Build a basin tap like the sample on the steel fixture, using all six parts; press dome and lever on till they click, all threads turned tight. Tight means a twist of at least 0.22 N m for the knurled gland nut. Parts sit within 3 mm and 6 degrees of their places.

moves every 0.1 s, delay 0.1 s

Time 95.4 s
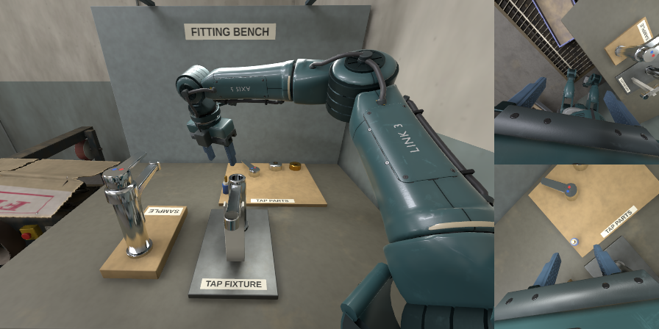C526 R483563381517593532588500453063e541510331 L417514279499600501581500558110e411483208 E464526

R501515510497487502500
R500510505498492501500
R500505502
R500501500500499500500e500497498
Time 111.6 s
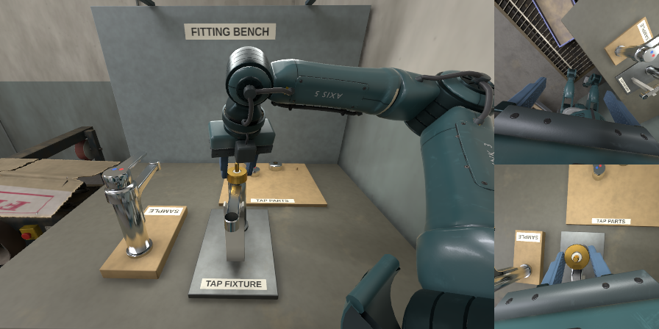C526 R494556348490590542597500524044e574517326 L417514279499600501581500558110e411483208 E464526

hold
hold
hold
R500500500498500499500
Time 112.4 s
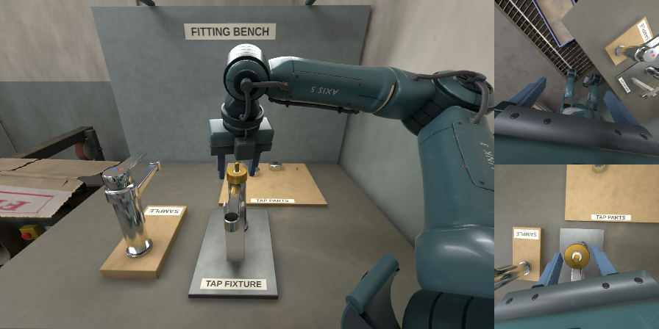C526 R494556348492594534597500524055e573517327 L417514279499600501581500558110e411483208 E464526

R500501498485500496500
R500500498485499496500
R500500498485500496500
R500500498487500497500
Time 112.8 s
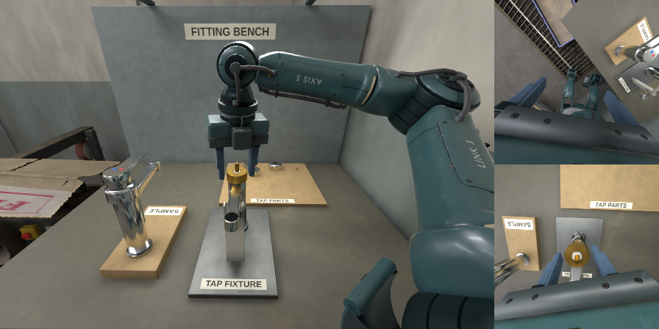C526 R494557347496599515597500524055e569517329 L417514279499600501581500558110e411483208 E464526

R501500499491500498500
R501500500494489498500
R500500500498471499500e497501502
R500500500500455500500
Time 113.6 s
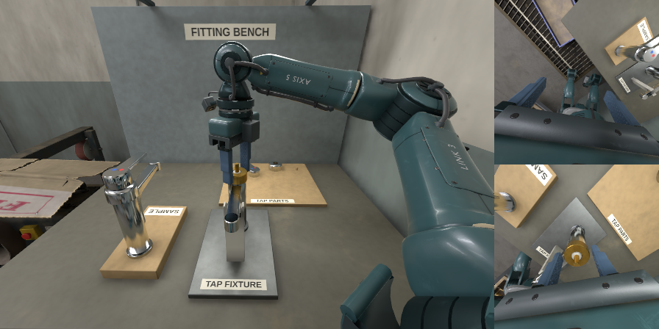C526 R494557347500600500543500590055e566520331 L417514279499600501581500558110e411483208 E464526

R500500500500443500500
R500500501500442500500e499506503
R500500501501442501500
R500500500501443501500
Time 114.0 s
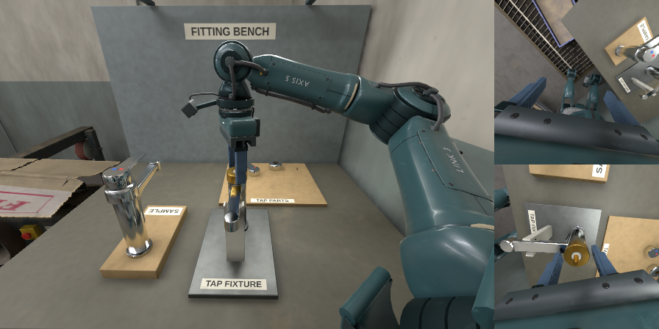C526 R494557347501600500462500592055e565522332 L417514279499600501581500558110e411483208 E464526

R500500500501443500500e499504502
R500500500501443500500
R500500500500443500500
R500500500500443500500e499505502
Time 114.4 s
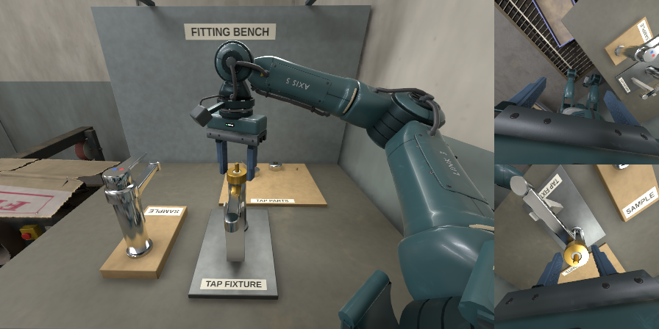C526 R494557347500600501406500534055e565524334 L417514279499600501581500558110e411483208 E464526

R500500500501444500500
R500500500501443500500
R500500500500444500500
R500500500500443500500e499503501
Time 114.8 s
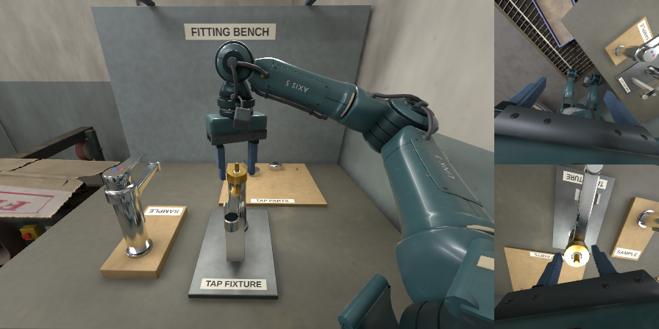C526 R494557347500600500412500453055e564527335 L417514279499600501581500558110e411483208 E464526

R500500500501443500500
R500500500501455500500
R500500500500478500500
hold
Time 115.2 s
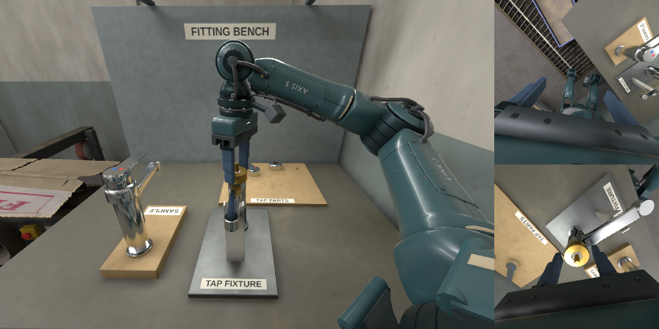C526 R494557347500600500463500407055e564529335 L417514279499600501581500558110e411483208 E464526

hold
hold
R500500500500511500460
R500500500500524500460
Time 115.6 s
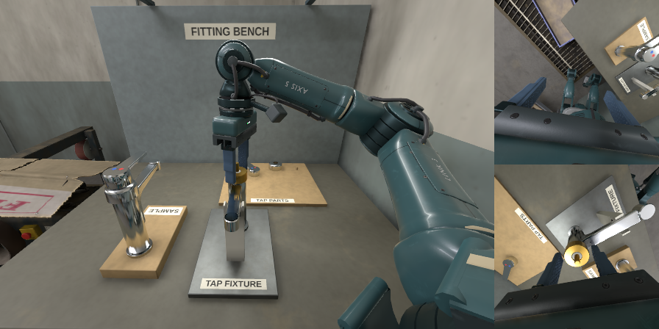C526 R494557347500600500463500407055e564529335 L417514279499600501581500558110e411483208 E464526

R500500500500539500460e502495498
R500500500500549500460
R500500500499554500490
R500500500499555499490e501494498
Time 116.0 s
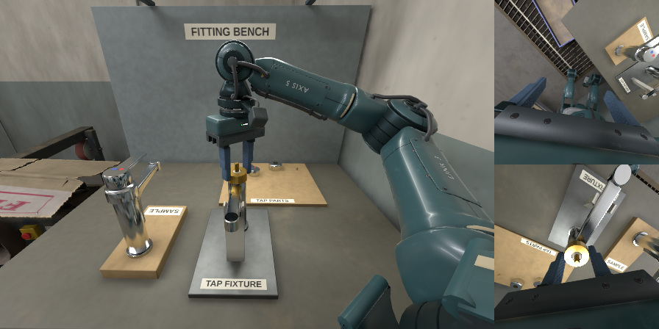C526 R494557347499600501423500437044e564527335 L417514279499600501581500558110e411483208 E464526

R500500500499555499490
R500500500500555499500
R501501500499556499500e501494497
R501501500499556499500
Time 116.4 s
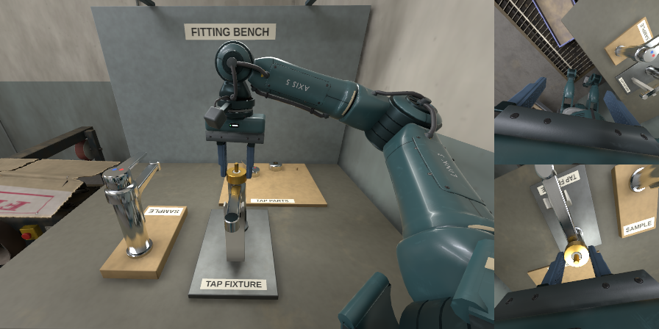C526 R494557347499600501402499521044e565526334 L417514279499600501581500558110e411483208 E464526

R501500500499555499500
R501500499498555498500
R501500499498556498500e499493498
R501500499498556499500
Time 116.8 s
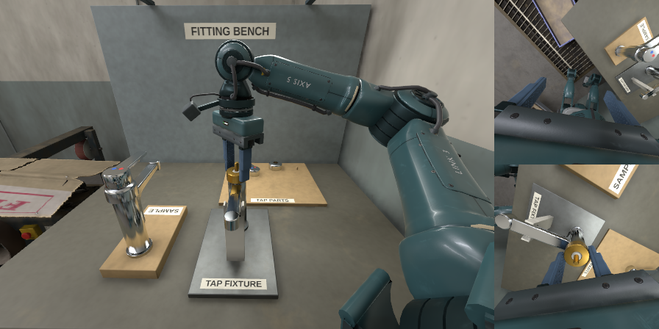C526 R494557347499600501439499579044e565523333 L417514279499600501581500558110e411483208 E464526

R500500498498555499500
R500500498498555499500e500492497
R500500498498555500500
R500501498498555500500
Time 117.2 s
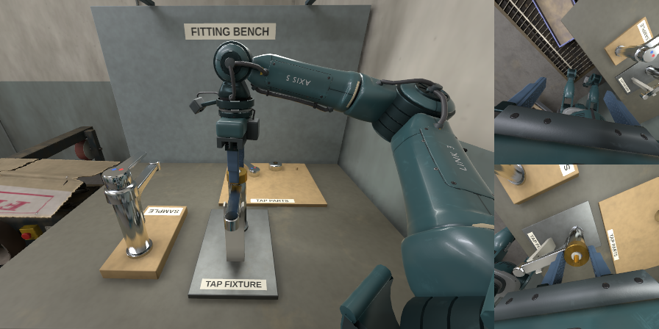C526 R494557347500600502516498599044e566521332 L417514279499600501581500558110e411483208 E464526

R500501498497555500500
R500501498497554501500e501493496
R499501498498555501500
R499501497498555501500
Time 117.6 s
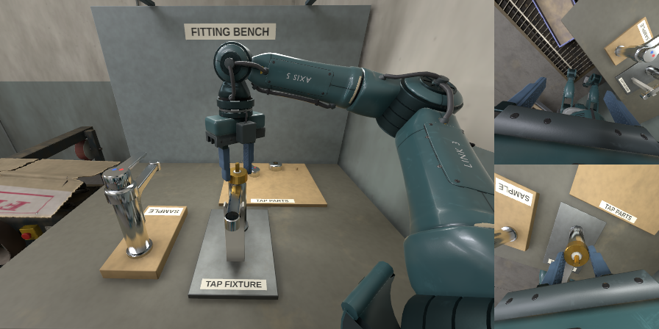C526 R494557347501600501588499548044e566518331 L417514279499600501581500558110e411483208 E464526

R499501498498555501500
R499501498498555501500e501493496
R499501499499555500500
R499501499499555500500
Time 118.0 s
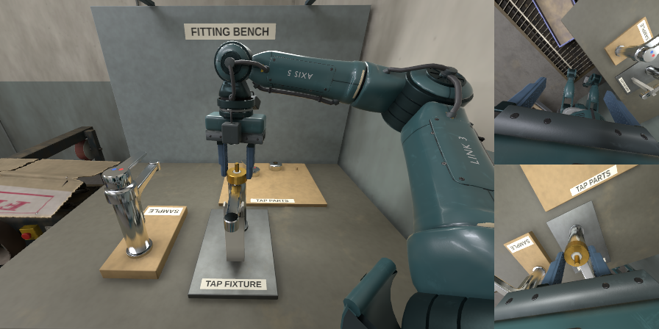C526 R494557347500600500595500470044e566515329 L417514279499600501581500558110e411483208 E464526

R499501499498555500500e500491495
R499501499498556500500
R500501499498555499500
R500501498498551499500
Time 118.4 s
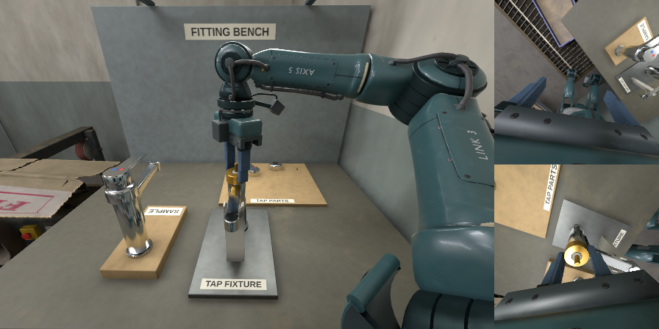C526 R494557347499600501544502410044e567512327 L417514279499600501581500558110e411483208 E464526

R500501498498533499500
hold
hold
hold
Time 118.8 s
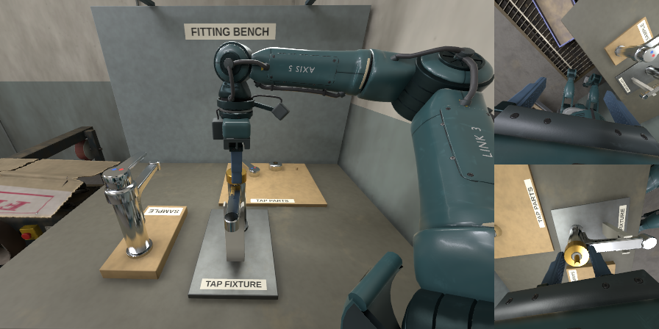C526 R494557347499600502506502400044e567510326 L417514279499600501581500558110e411483208 E464526

R500501498498489499511
R500501498498475499500
R500500500499461500500e500505503
R500500501499451501500
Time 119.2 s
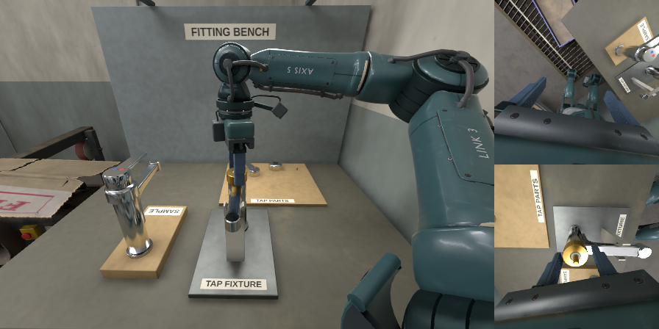C526 R494557347500600500530500404055e566511326 L417514279499600501581500558110e411483208 E464526

R500500500500446500500
R500500500501445500500
R500500500501445500500e501506503
R501500500500444500500
